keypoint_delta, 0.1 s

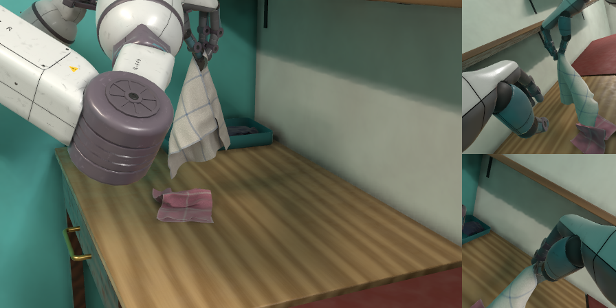R -58 169 1263, 17 94 29, 78 -30 55, 0, tips 21 48 154, 30 61 154, 11 61 155. L -199 208 1429, 35 91 -24, -87 41 27, 34, tips 22 -31 153, 30 -85 155, 5 -86 154. Base. Camera 543, 0 30 95, 100 -1 0

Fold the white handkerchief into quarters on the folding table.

R500500500t505538482i499475487m496487493 L500500500504498499496502501t500500500i500499500m500499500 B500500500
